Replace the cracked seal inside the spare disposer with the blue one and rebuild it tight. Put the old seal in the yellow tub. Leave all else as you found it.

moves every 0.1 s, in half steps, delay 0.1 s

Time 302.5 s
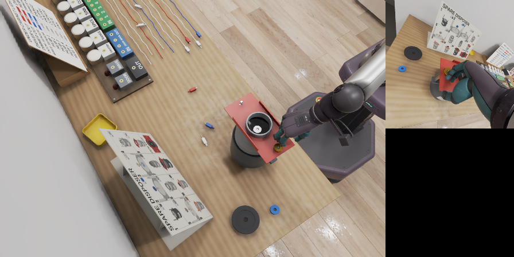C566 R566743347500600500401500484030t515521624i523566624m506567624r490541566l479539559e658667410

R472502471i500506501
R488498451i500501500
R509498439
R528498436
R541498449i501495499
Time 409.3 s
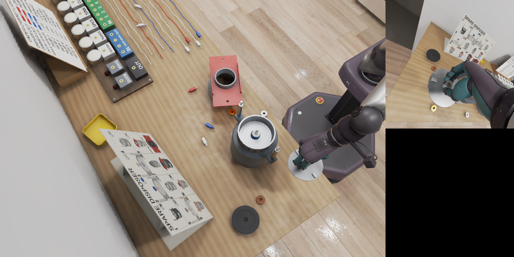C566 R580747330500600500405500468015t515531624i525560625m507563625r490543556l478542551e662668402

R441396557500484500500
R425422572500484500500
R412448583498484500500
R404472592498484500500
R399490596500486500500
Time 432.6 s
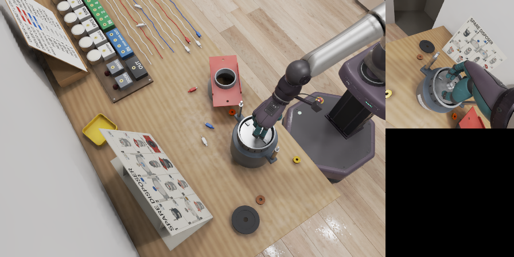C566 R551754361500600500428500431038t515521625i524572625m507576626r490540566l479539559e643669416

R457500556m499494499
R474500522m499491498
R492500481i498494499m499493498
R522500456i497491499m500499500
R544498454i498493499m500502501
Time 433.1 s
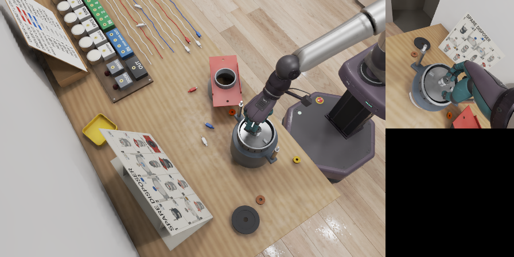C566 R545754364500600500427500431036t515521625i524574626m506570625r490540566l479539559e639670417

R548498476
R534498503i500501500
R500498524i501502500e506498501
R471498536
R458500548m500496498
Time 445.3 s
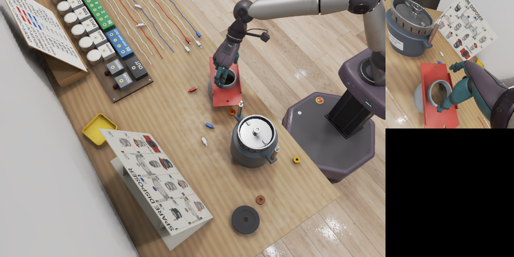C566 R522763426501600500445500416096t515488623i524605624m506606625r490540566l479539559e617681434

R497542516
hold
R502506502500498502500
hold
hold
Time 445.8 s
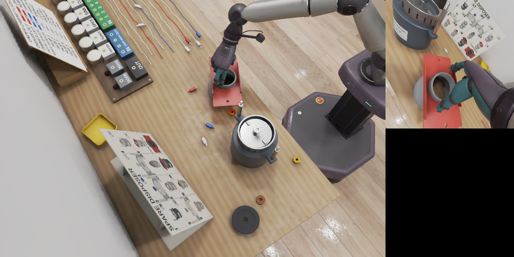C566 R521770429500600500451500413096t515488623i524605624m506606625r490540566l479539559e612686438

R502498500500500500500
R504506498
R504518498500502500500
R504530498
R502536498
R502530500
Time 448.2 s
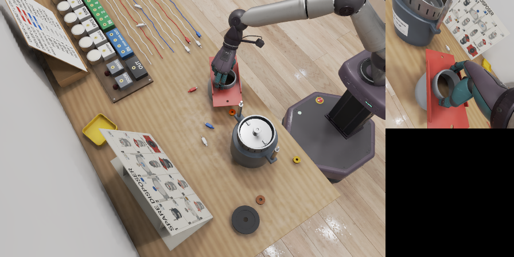C566 R521777429500600500450500413079t515500625i524595625m506595625r490540563l479539557e610688438

R505456494500498500500r500500497l500500498
R505432494500496500500r500500497l500500498
R507404491500492500500
R505384488500490500500r500501497l500501498
R507368487500488500500
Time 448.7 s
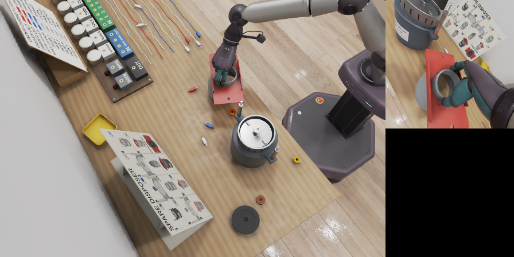C566 R522768428500600500452500412079t515501624i525595625m506595625r490540559l479539554e612685438

R507358485500486500500
R510354481500486500500t504553490i497471499r499501499l500501499e513488489
R512354475500484500500e509492487
R515358465500484500500
R520362454500482500500r500502499l500501499
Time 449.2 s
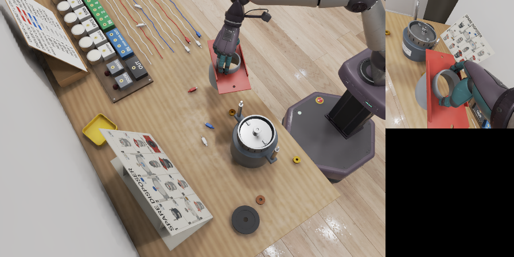C566 R523741425500600500461500408079t515501624i524595625m506595625r490541557l478541552e617682436

R526370438500482500500
R531380422500480500500
R536398405500480500500
R540418391498480500500
R545442379498482500500
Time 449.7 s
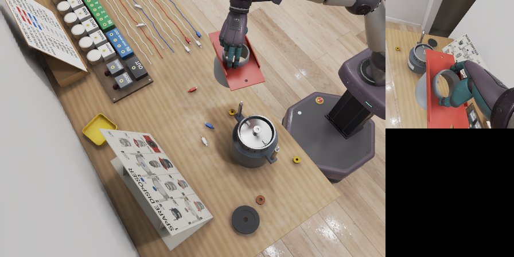C566 R527715412500600501473501404079t515501624i524595625m506595625r490543556l478542551e617681432

R547460372498482500500
R550478366500482500500
R550488366500482500500
R550496368500484500500
R547504378500486500500
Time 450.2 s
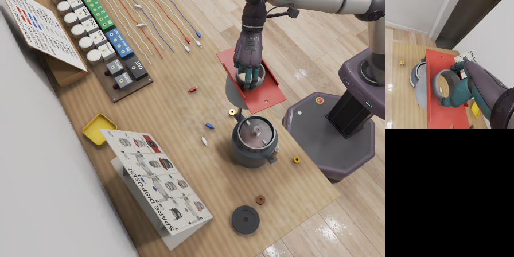C566 R536708385500600500486500401079t515501624i524595625m506595625r490543556l478542551e621679424

R541522395498488500500
R534544415498488500500
R523572440498490500500
R515592461500490500500e510498483
R510592483
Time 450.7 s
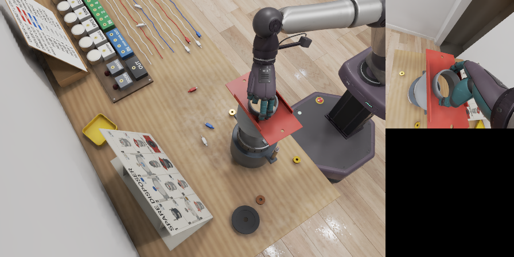C566 R544715364501600500495500400079t515501624i524595625m506595625r490543556l478542551e624677417

R507580495500494502500
R504558500
R502538502
R502520502
R502506502
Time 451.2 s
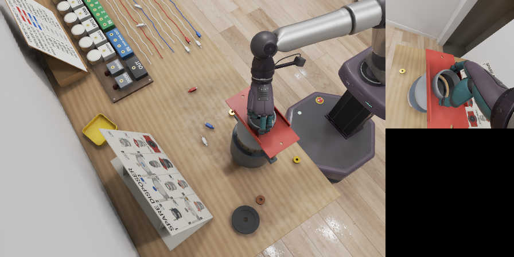C566 R545731362500600500499500400079t515501624i524595625m506595625r490543556l478542551e625677416

hold
hold
hold
R502498502
R500500504
R500502504
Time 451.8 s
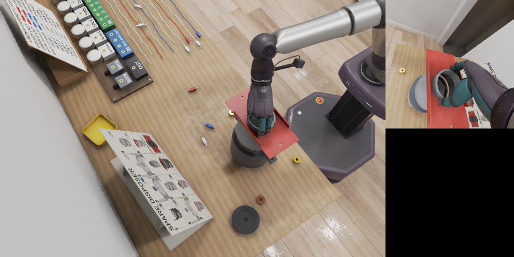C566 R545733362500600500499500400079t515501624i524595625m506595625r490543556l478542551e625677416

R500504504
R502506504
R504508502
R504510502
R502510502
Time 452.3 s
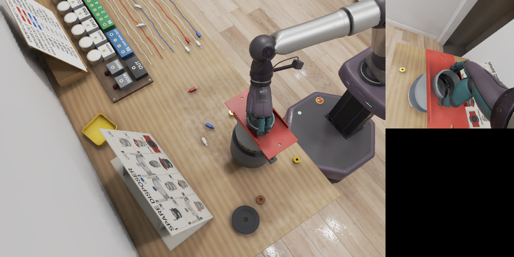C566 R545735362500600500499500400079t515501624i524595625m506595625r490543556l478542551e625677416

R502510502
R502510502
hold
hold
hold
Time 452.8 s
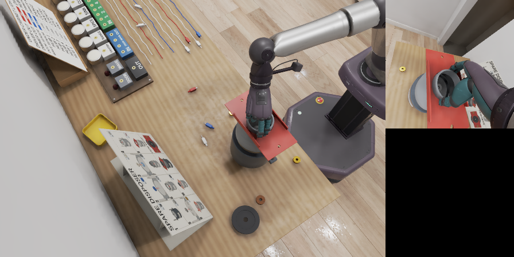C566 R545738362500600500499500400079t515501624i524595625m506595625r490543556l478542551e625677416

hold
R502496502
R500498502
R500500502
R500500502
R502500502
R502500502
R502500500
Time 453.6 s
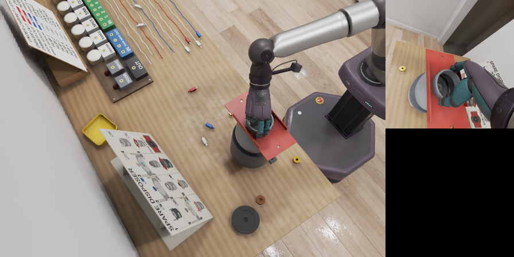C566 R544738362500600500499500400079t515501624i524595625m506595625r490543556l478542551e625677416

R502502500
R502504500
R502506502
R502508502
R504510502
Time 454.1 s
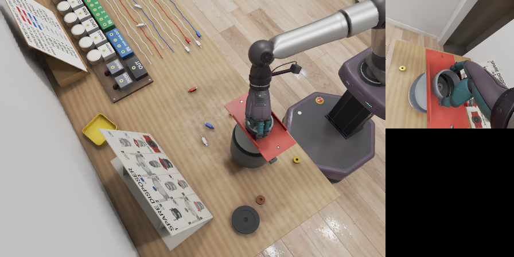C566 R544740362500600500499500400079t515501624i524595625m506595625r490543556l478542551e624677416

R504510502
R502510502
R502510502
R502510502
R502506502
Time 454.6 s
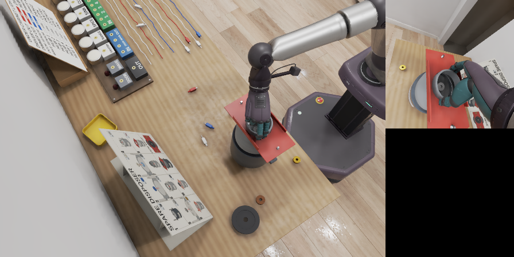C566 R545743362500600500499500400079t515501624i524595625m506595625r490543556l478542551e624678416

R502504502
hold
R502500500
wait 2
R502496502
hold
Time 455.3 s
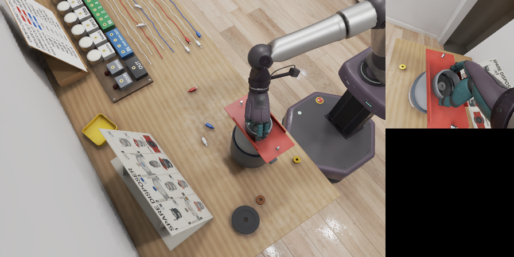C566 R545744362500600500499500400079t515501624i524595625m506595625r490543556l478542551e624678416

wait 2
R502502500t502533498i498482501m500483499
Rt500506500i500497500m500497500
Rt500498500i500502500m500502500
R502500500t500497500i500504500m500504500
R502486502t500493500i500507500m500508500r500499501l500499501
R502468502t501488498i499507500m500510500r500499502
R502452502t500491498i499506499m500507500r500498506l501498505
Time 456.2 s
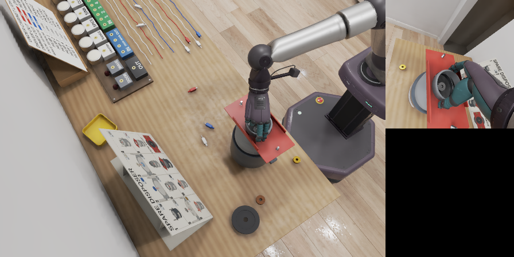C566 R545744362500600500499500400094t515493624i524602625m506602625r490542556l478542551e624678416

R502448502t500497499r500499504l501499503
R502462502r500498504l501499505
Rr500498503l500499504
Rr500499503l500499504
Rr500500502l500500502
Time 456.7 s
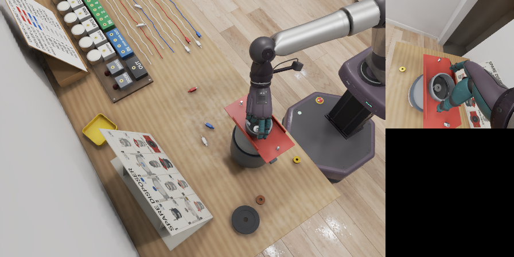C566 R545736362500600500499500400096t515488623i524606624m506607625r490539563l478539558e625677417

hold
Rr500501501
Rr500501501
hold
Rr500500501
hold
R508496499500502500500t500516502i500486501m500489500
R522490496500508500500t500518502i500485501m500488500
R545486490500516500500t500515501i500487500m500488500
R568488484500526500500t500511500i500489500m500488500
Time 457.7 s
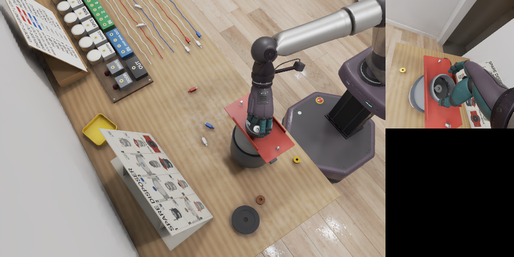C566 R546736361500600500497500400076t515503625i523592625m506596625r490540566l478539559e626676417

R586492479500534500500t500505500i500489500m500488500
R596496476500540500500t500506500i500495500m500489500
R596498476500544500500i500497500m500495500
R594500478500548500500m500497500
R588500478500548500500t500506499i500495499m500496499r500500499
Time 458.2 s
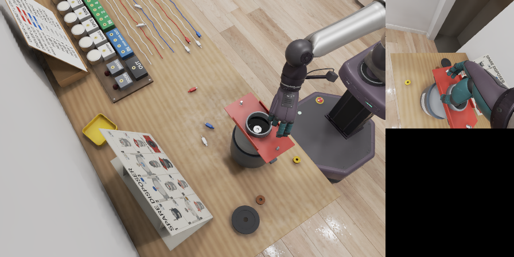C566 R564735357500600500471500404054t515512625i523581625m506582625r490540566l478539559e645667419

R584500479500548500500t500501500i500499500m500499500r499500500
R582500479500548502500r500500501
R580502481500548502500t500498500r500500501
R578508483498548502500
R574514482498548500500
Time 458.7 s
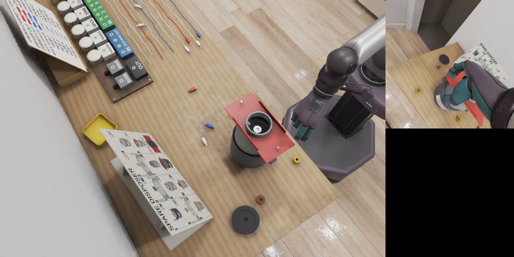C566 R581735352500600501440501420051t515514624i523580625m506580625r490540566l478539559e663663425

R564526484498548500500
R549542488500548500500
R535558493500546500500
R520568496500546500500
R512574497500548500500
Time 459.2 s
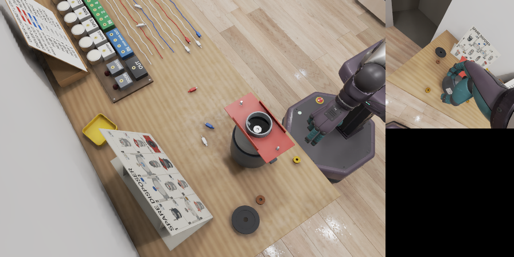C566 R592743349500600500417500444052t515513624i523580625m506580625r490540566l478539559e669663430

R506578499500548500500
R504580500498550500500
R502582502498550500500
R500586502500550502500
R500592502500548502500
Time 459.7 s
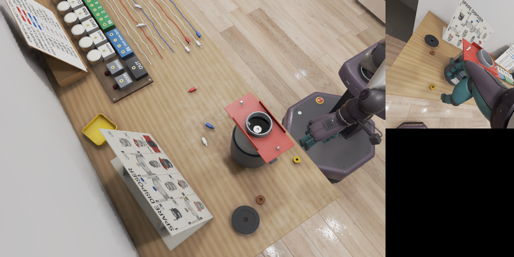C566 R593760349501600500403501475052t515513624i523580625m506580625r490540566l478539559e664663422

R500598502500548502500
R500604502498548500500
R490606501500542500500
R474600498500532500500
R464586497500520500500
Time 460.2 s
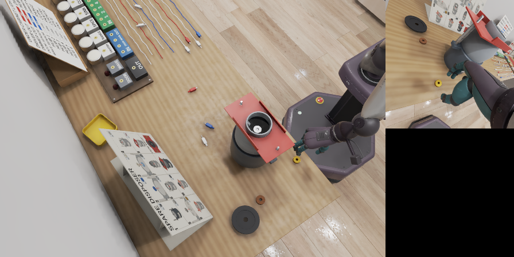C566 R592781349501600500400501508052t515513624i523580625m506580625r490540566l478539559e657668405

R468572497
R478552500
R490530501
hold
hold
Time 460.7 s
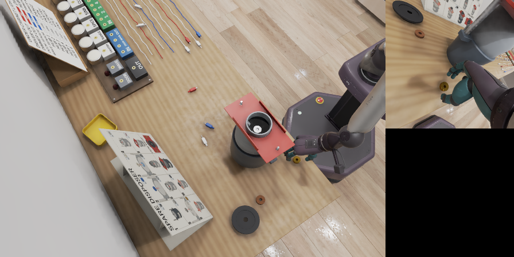C566 R587793348501600500401501514052t515513624i523580625m506580625r490540566l478539559e650674393

hold
hold
hold
hold
R498498504
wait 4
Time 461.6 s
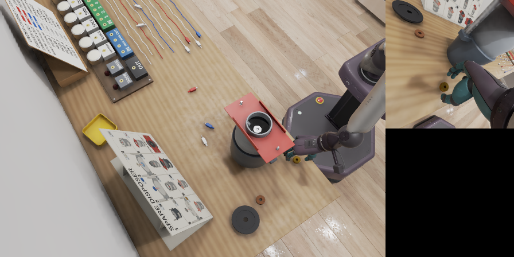C566 R587793348501600500401501514052t515513624i523580625m506580625r490540566l478539559e650675392

R504510502t500505500i500495500m500495500
R506522505
R506530505t500505500i500495500m500495500
R504530504t500504500i500495500m500495500
R502520502t500504500i500495500m500495500
Rt500504500i500495500m500495500
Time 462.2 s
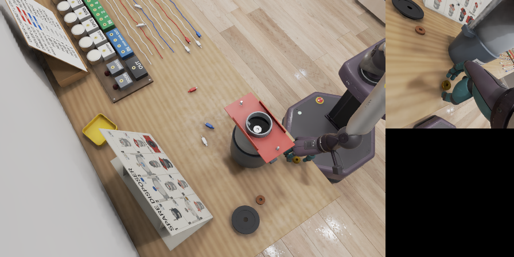C566 R587798348501600500401501514040t515519624i523574625m506574625r490540566l478539559e650676390

Rt500504500i500495500m500495500
R500500502t500504500i500495500m500495500
Rt500504500i500495500m500495500
Rt500504500i500495500m500495500
Rt500504500i500495500m500495500
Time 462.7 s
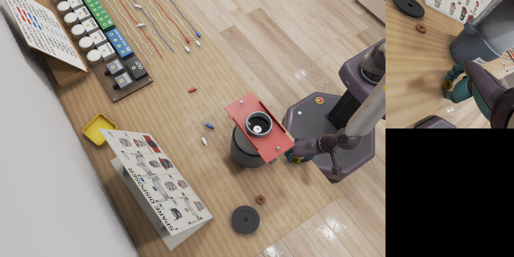C566 R587799348501600500401501514026t515525624i523566625m506566625r490540566l478539559e650677388

Rt499500500i500499500m500495500
Rt500505499i500498499m500498499r500500499
Rt501512497i499495498m500496497r500500497l501500498
Rt501514496i499494498
Rt501512497m500495498r500500497l501500497
Rt501512497i499493498m500494498r500500497
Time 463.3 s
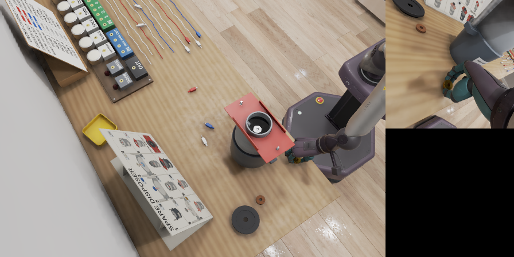C566 R587799348501600500401501514020t515527624i524563625m506563625r490540564l479539558e650677388

R502496502r500500497l500500498
R502488502t501512497r500500497l500500498
R502478502
R504462504t501513497r500501497l500501498
R508448505l500501498
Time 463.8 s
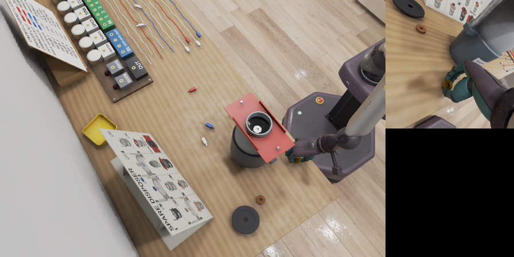C566 R587798348501600500401501514020t515528624i524563625m506563625r490540560l479540554e650676389

R508428503500498500500t501514497i499492498m500493498r500501498l500501498
R506410503500494500500t501514496r500501498l500501498
R502388502500492500500m500493497
R502374502500488500500t502515496r499501499l500501499
R502364502500486500500r499502499
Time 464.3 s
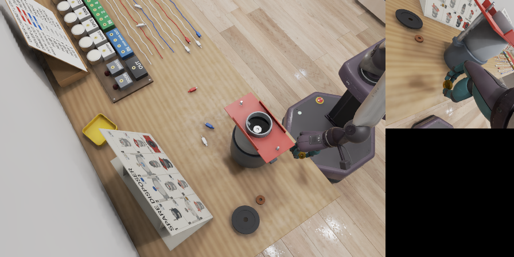C566 R588780348500600500401500511019t515528624i524563625m506562625r490541557l478541551e655669404

R500362504500484500500
R498362502500484500500t501516495i498492497
R494364501500484500500m499493497
R486376499500486500500t501517495i498491497
R472392496500486500500m500492497
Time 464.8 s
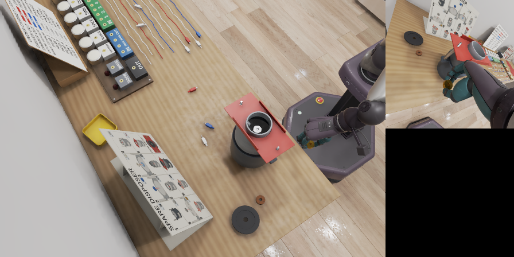C566 R588755348500600500400500501019t516528624i524563625m506562625r490543556l478542551e661665416

R449408489500486500500
R425418483500486500500
R405424480500486500500
R396432477500488500500
R400442477498490500500
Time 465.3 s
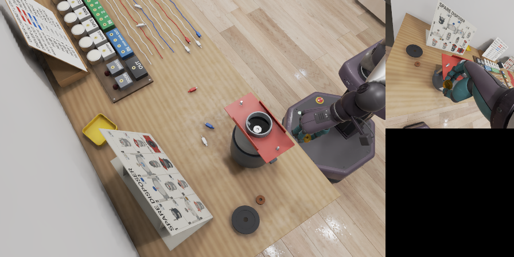C566 R577736345500600500400500491019t515528624i523563625m506562625r490543556l478542551e660665417

R411458480498492500500
R431482486498492502500
R451502492
R472516496
R488520499
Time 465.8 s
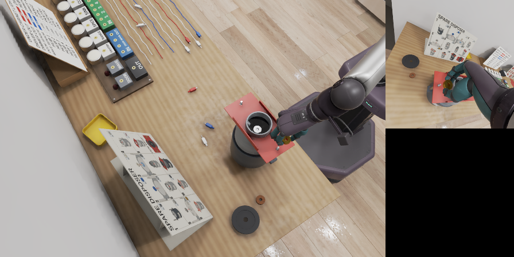C566 R560729341501600500401500485019t515528624i523563625m506562625r490543556l478542551e650668410

R498514502500500500500
hold
hold
hold
hold
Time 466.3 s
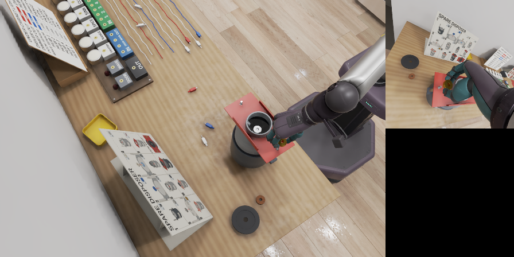C566 R558732340500600500401500484019t515528624i523563625m506562625r490543556l478542551e649669409

R500502502
R500506502
R500510502
R500512502
R500512502
R498512502
